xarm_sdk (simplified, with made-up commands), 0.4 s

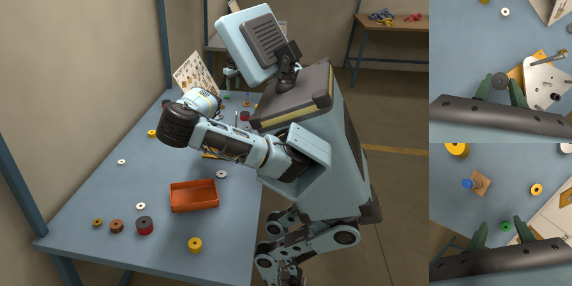R 476 -596 91, -1 0 -100, 59 81 -1, 56. L 447 5 126, 34 -29 -90, -65 -76 0, 36. Base. Camera 46 952 774, 28 -78 -56, -95 -33 -1
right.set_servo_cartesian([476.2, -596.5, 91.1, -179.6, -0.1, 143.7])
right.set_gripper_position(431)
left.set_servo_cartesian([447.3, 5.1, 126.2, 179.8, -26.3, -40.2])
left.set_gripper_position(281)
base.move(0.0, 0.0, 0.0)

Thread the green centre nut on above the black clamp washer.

right.set_servo_cartesian([477.0, -597.7, 90.0, -179.7, -0.1, 143.7])
left.set_servo_cartesian([448.1, 4.0, 126.1, 179.8, -26.3, -40.2])
left.set_gripper_position(200)
base.move(-32.0, 20.5, 1.1)
